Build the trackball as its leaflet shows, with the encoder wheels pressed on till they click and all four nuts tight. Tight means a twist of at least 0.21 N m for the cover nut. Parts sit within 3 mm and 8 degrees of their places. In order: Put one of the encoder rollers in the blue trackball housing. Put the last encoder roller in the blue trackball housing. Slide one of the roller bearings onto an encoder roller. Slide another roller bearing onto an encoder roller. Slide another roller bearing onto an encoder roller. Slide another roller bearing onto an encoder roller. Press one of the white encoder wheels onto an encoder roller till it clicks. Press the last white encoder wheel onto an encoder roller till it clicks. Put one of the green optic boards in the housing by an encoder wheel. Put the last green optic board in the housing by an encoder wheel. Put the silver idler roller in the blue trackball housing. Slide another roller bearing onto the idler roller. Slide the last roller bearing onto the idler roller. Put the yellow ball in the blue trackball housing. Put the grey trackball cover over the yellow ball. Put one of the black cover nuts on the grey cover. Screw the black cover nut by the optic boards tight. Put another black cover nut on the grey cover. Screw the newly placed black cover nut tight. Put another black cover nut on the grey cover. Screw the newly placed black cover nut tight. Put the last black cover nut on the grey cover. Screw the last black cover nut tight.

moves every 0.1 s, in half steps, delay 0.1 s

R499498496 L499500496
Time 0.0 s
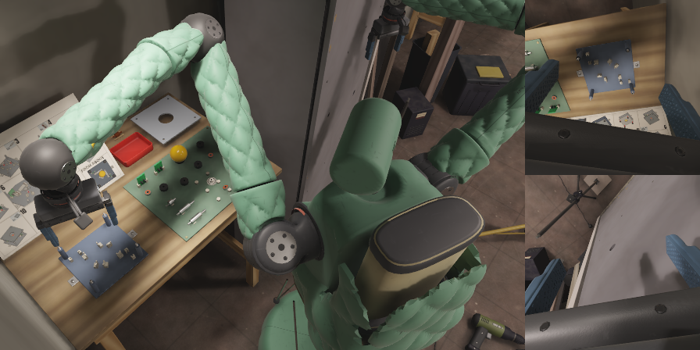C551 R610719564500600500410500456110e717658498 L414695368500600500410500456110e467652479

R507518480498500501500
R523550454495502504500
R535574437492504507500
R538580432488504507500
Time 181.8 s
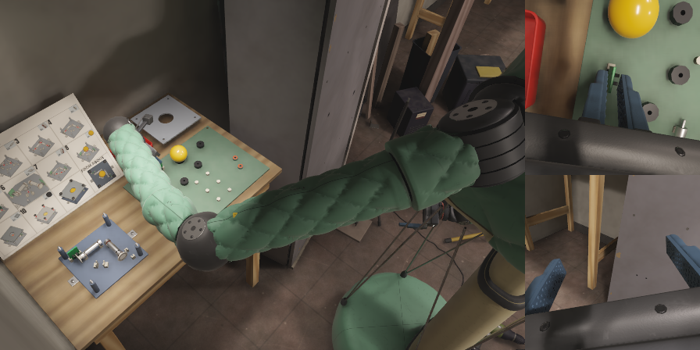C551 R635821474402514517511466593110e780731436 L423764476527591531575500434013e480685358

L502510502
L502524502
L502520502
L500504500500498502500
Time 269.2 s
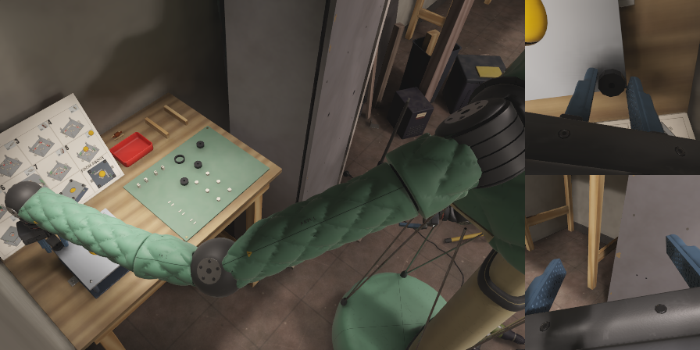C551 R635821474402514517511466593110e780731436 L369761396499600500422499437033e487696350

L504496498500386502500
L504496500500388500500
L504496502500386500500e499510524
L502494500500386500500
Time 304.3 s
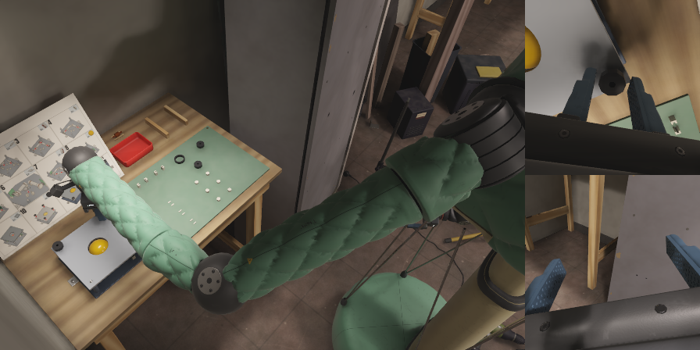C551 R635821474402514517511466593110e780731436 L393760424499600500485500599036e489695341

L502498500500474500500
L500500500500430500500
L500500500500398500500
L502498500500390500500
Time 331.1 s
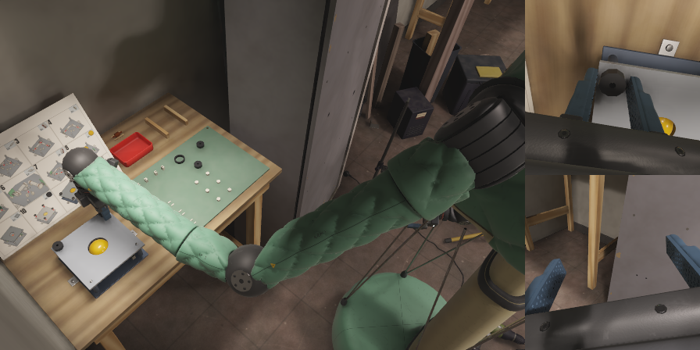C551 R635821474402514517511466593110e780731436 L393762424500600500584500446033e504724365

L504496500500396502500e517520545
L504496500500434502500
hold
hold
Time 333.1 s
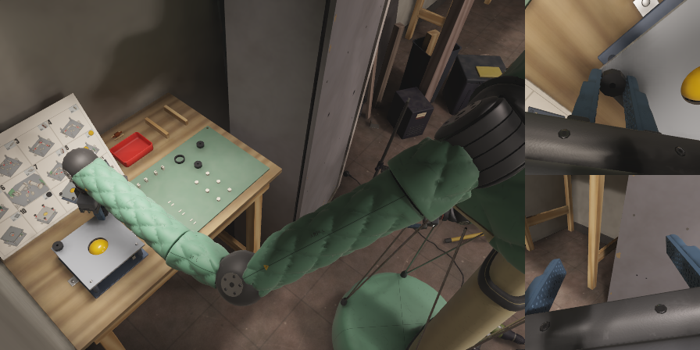C551 R635821474402514517511466593110e780731436 L393762424499600500482500402025e497713352

L504496500498612500500
L504496498498612500500
L504496498498612500500
L502494498498612502500
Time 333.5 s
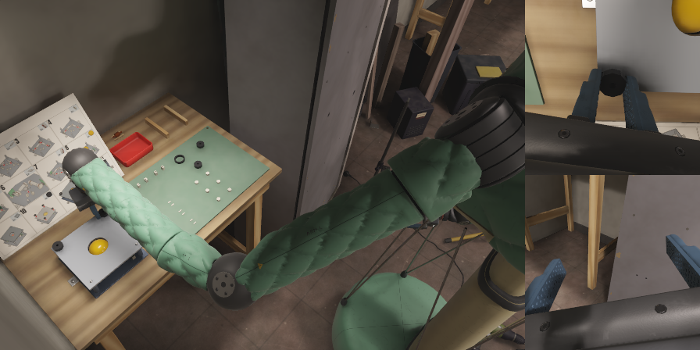C551 R635821474402514517511466593110e780731436 L393762424499600500415500448025e494706347

L502494498498614502500
L502496498498612502500
L502496498498614502500
L502496498498616502500
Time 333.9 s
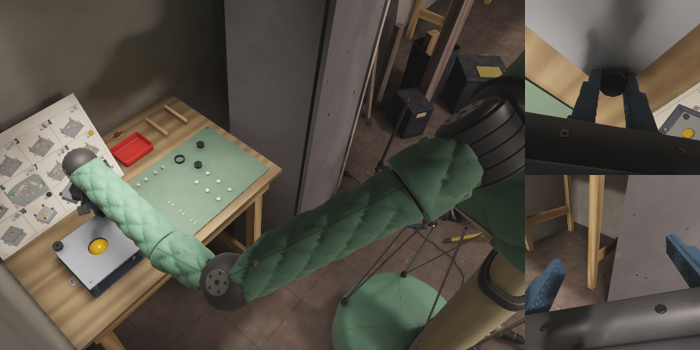C551 R635821474402514517511466593110e780731436 L393762424500600501404500526025e491700344

L502496498498618502500
L502494500498618500500
L504494500498610500500
L504494500500568500500
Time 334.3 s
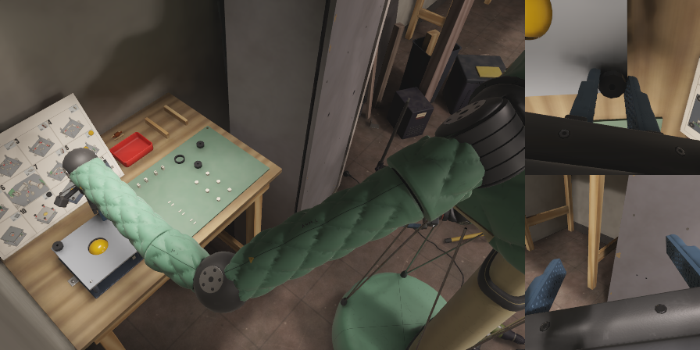C551 R635821474402514517511466593110e780731436 L393762424499600500464500593026e488694342

L504494500500526500500
hold
hold
L504494500500538500500
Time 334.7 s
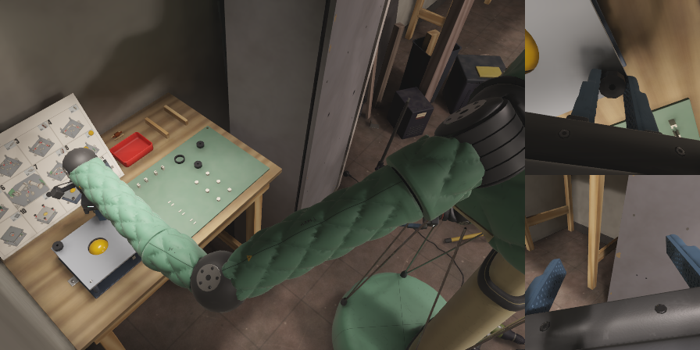C551 R635821474402514517511466593110e780731436 L393762424499600500483500599026e488693341

L504494500500566500500
L504494500500554500500
hold
hold
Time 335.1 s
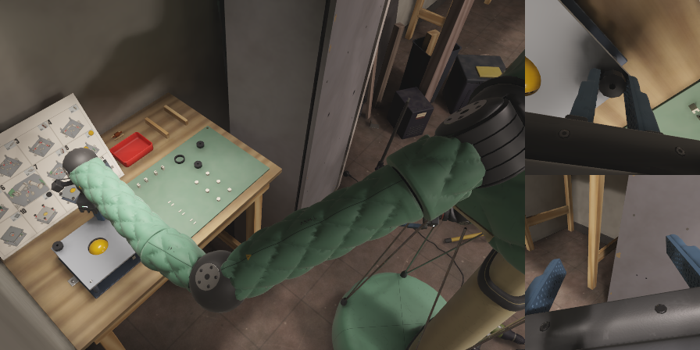C551 R635821474402514517511466593110e780731436 L393762424499600500513500599027e488692341

hold
L502494500500502500510
L502494500498502500507
hold
L504496500
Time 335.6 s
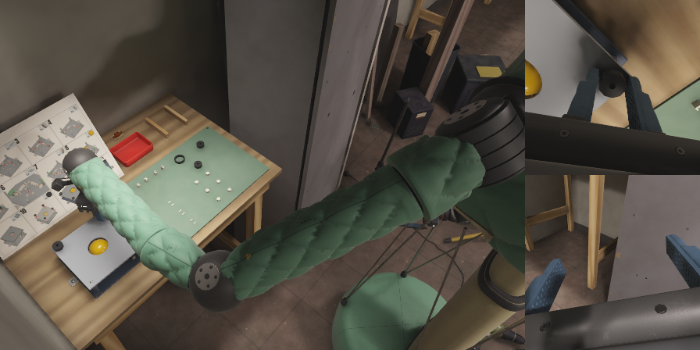C551 R635821474402514517511466593110e780731436 L393762424499600499515501599035e487692341

L504486500
L504468500
L521458515502490500504
L551462545502472500500
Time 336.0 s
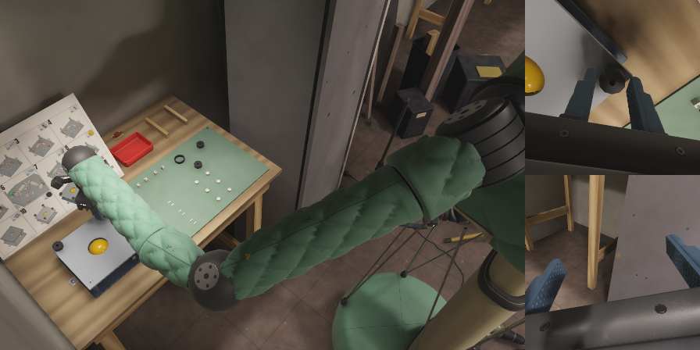C551 R635821474402514517511466593110e780731436 L393758424499600499515501599034e487690340

L574470570500458500500
L583476579500454500500
L581482577500454500500
L583488575500454500500
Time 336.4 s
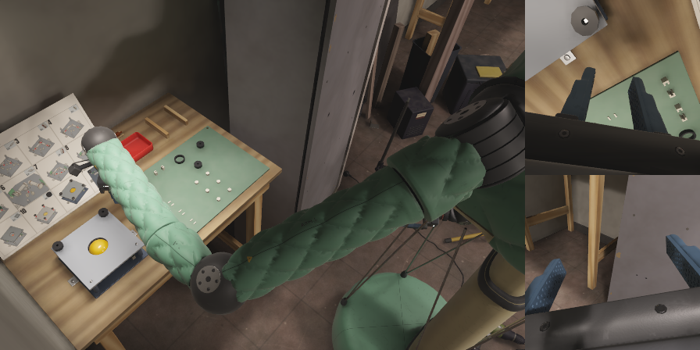C551 R635821474402514517511466593110e780731437 L408753438499600500485500599038e489695341

L585492577500452498500
L583494575500452500500
L583498577502452500500
L585500579502452500500
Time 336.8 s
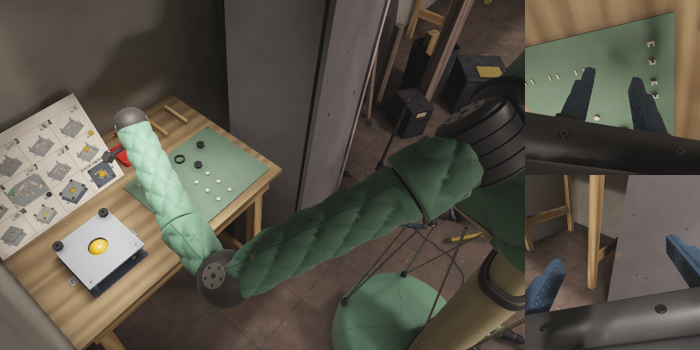C551 R635821474402514517511466593110e780731436 L423752452499600499456500590038e491700346

L583506575500454498500
L581520573500456498500
L579534573500456500500
L574544570500458500500
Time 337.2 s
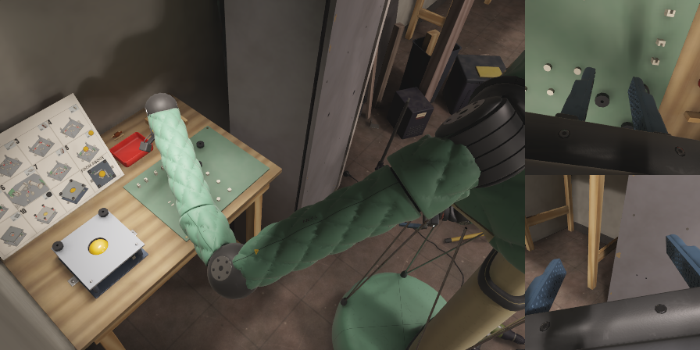C551 R635821474402514517511466593110e780731436 L442756471500600500426500567038e496713358

L564552558500464500500
L544558539500474500500
L527548522500484500500
L515526509
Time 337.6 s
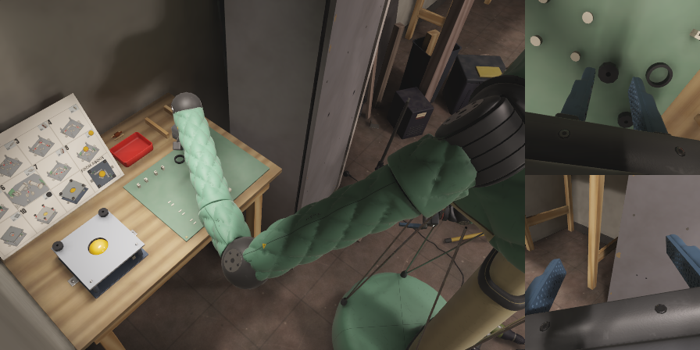C551 R635821474402514516511466593110e780731436 L453766481500600500413500549038e501720365

hold
hold
L502516500
L502536502500498500500
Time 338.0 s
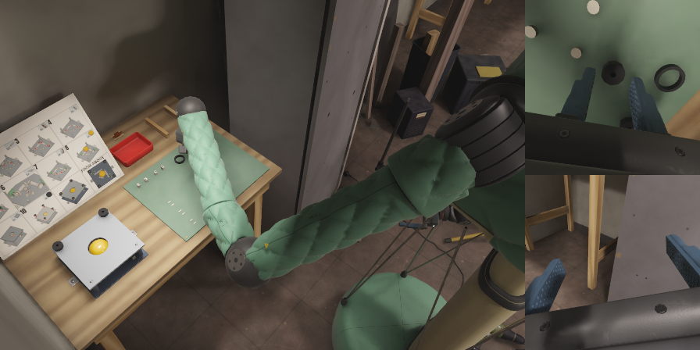C551 R635821474402514517511466593110e780731436 L455770482500600500411500546038e502722366

L502532502
L502514502
hold
hold
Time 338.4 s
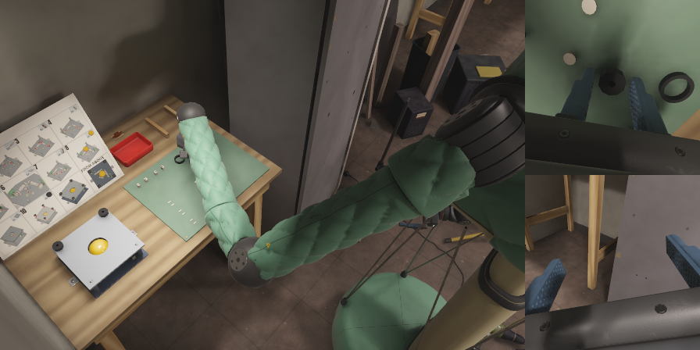C551 R635821474402514517511466593110e780731436 L455776483500600500411500545038e503724367

hold
hold
L502496500500500500462
hold
hold
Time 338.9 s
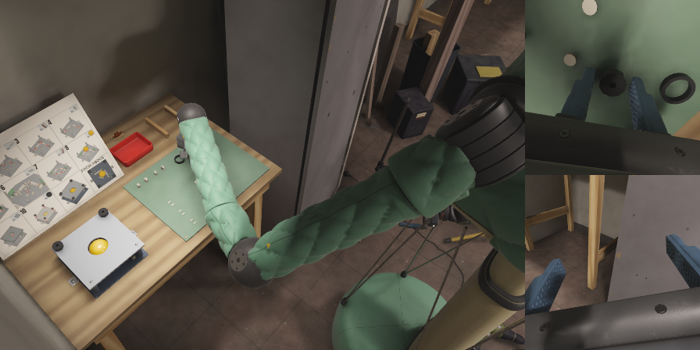C551 R635821474402514517511466593110e780731436 L455776483500600500411500545032e503724367

hold
L502492500
L502476500
L500454494500496500500
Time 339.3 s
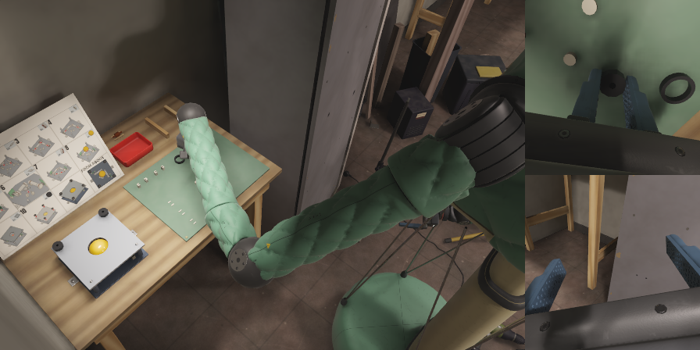C551 R635821474402514517511466593110e780731436 L455775483500600500411500545025e503723367

L488438471500480500500
L475430445500460502500
L464434428500448500500
L459440416500440500500
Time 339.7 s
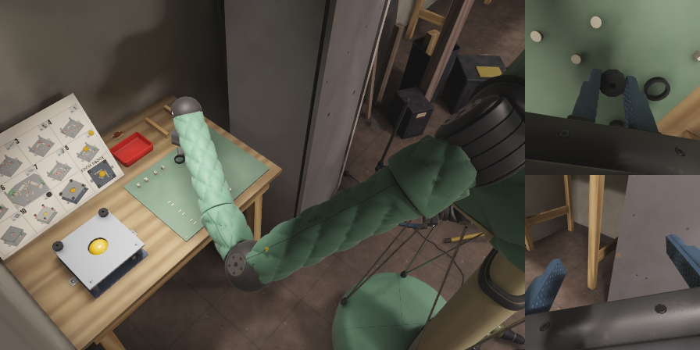C551 R635821474402514516511466593110e780731436 L450763475500600500404500527025e502720359

L457446414500438500500
L457452414500438500500
L459462416500438500500
L459472414498436500500e514502461
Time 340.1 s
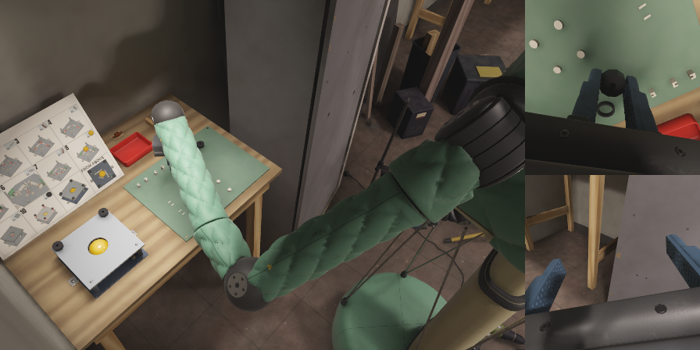C551 R635821474402514517511466593110e780731436 L441753457500600501402500482025e503718348

L459482414498438500500e512500461
L457490414498438500500e499476446
L457494412500438500500e499472444
L457494414500438500500e507486455
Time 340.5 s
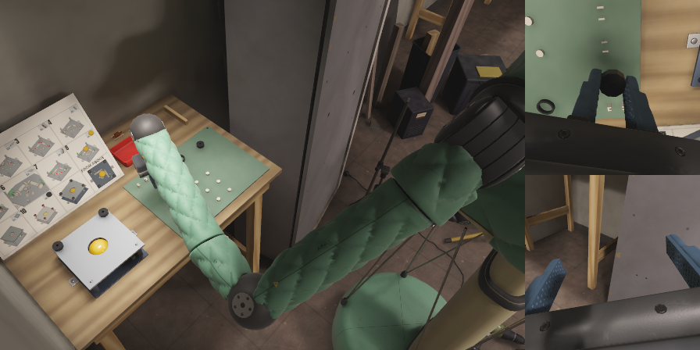C551 R635821474402514516511466593110e780731436 L431750438500600500421500439025e504715336

L459498416500438500500
L457496414498436502500
L459496416498438502500
L459496414498438500500
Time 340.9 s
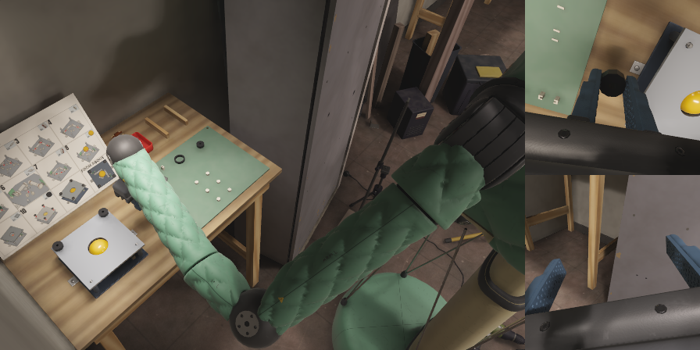C551 R635821474402514517511466593110e780731437 L421750420500600500457500410025e507715329

L459498414500438500500
L457498414500436502500
L459500416498438502500
L457502414498438500500
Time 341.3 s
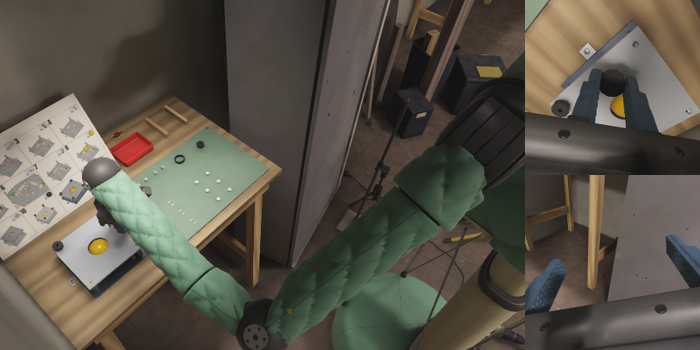C551 R635821474402514517511466593110e780731437 L413750404500600500496500400025e510716326

L457506412500438500500
L459508416500440502500
L463508424498444502500
L468506434498452500500
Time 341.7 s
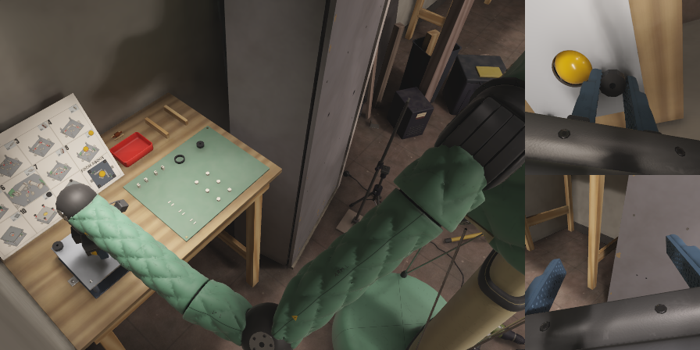C551 R635821474402514517511466593110e780731437 L402752383500600501546500411025e512717325

L475504445498460500500
L479504455500466502500
L482514463500472502500
L486522467500476500500
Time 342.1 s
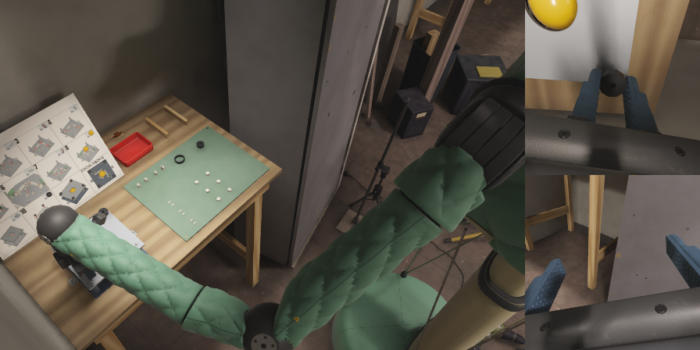C551 R635821474402514517511466593110e780731437 L396755372500600500569500428025e512718326

L493514480498486500500
hold
L502496500
L504496500
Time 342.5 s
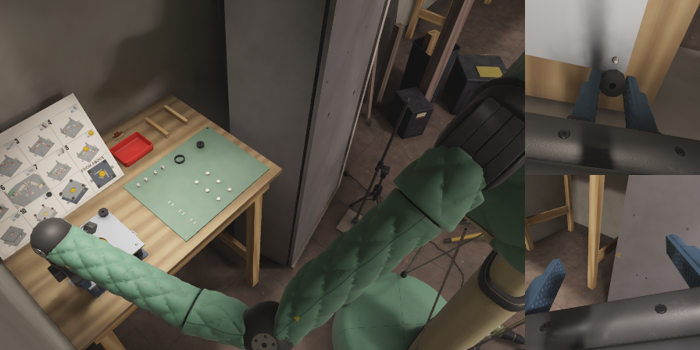C551 R635821474402514517511466593110e780731437 L394758369500600499575499434025e512718326

hold
hold
L510500507
L517502515
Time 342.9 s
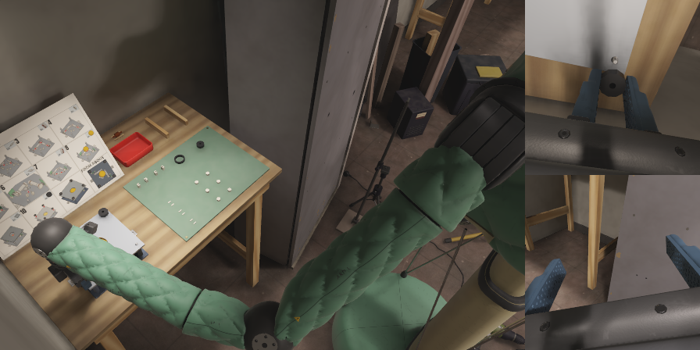C551 R635821474402514517511466593110e780731437 L395758369500600500575499434025e512718326

L517506515
L511504509
L506506506502500500500
L504506502502506500500
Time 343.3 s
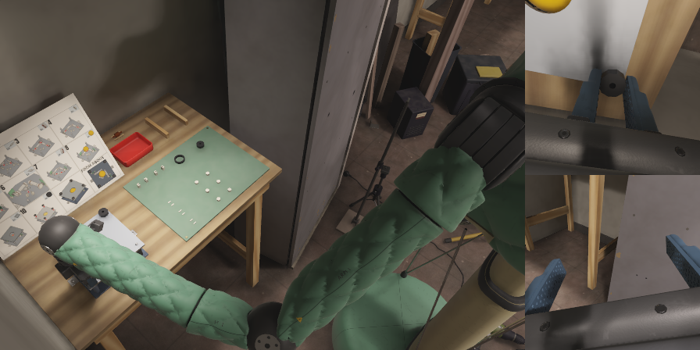C551 R635821474402514517511466593110e780731437 L397760372500600500575500434025e514720327

L502504500500542500500
L504498500500580500500
L504498500500600500500
L504498500500604500500
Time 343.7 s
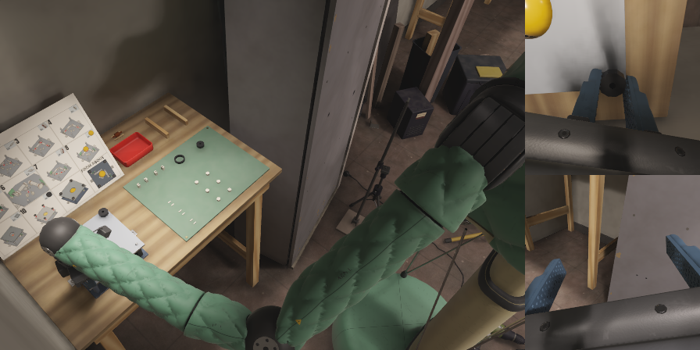C551 R635821474402514517511466593110e780731437 L397761372500600500536500407025e512715321

L504498500500604500500
L504498500500604500500
L504498500500604500500
L504498500500604500500
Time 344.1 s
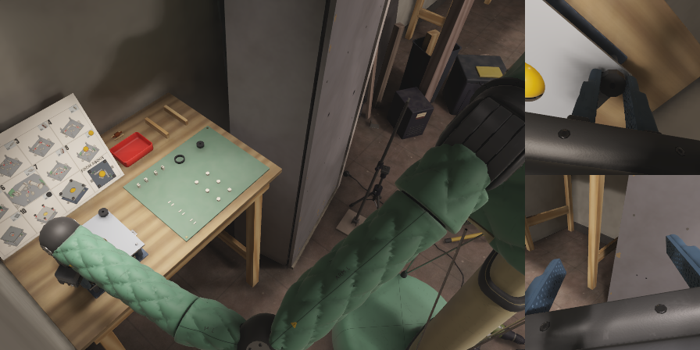C551 R635821474402514517511466593110e780731437 L397761372500600500469500405025e510708316

L504498500500604500500
L504498500500604500500
L504498500500604500500
L504498500500604500500
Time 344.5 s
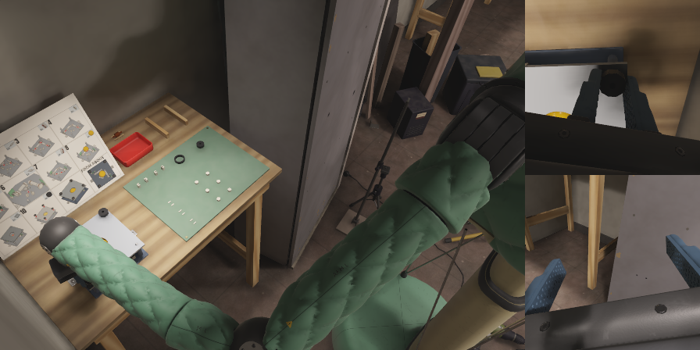C551 R635821474402514517511466593110e780731437 L397761372500600500407500462025e506698310

L504498500500602500500
L504498500500604500500
L504498500500602500500
L504498500500602500500
